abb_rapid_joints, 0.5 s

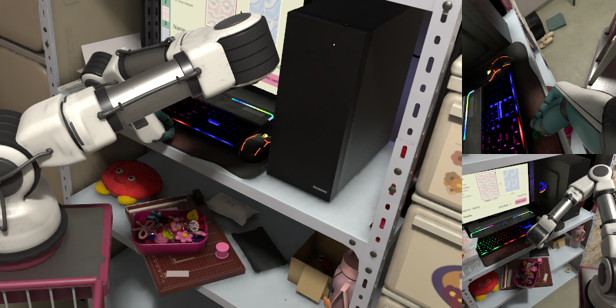R joints 87 67 80 143 68 -89 68, 642 -389 875, 71 -50 -50, -67 -28 -68, 0, tips 19 38 124, 16 56 125, 7 45 63, -10 43 55. Camera -472 -325 1518, 83 -17 -54, -15 -99 7
MoveAbsJ [86.7,66.7,79.6,142.9,68.4,-89.0,67.8], vmax, fine, tool0;
g_MoveTo 0.0;
Set_thumb [19.1,37.8,124.1];
Set_index [16.1,56.1,125.1];
Set_middle [6.7,45.1,62.9];
Set_ring [-10.1,43.4,55.4];

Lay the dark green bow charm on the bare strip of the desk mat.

MoveAbsJ [87.0,66.9,79.1,143.0,67.8,-88.8,67.7], vmax, fine, tool0;
Set_thumb [17.3,45.5,121.7];
Set_index [17.1,50.5,122.5];
Set_middle [6.6,45.2,62.9];
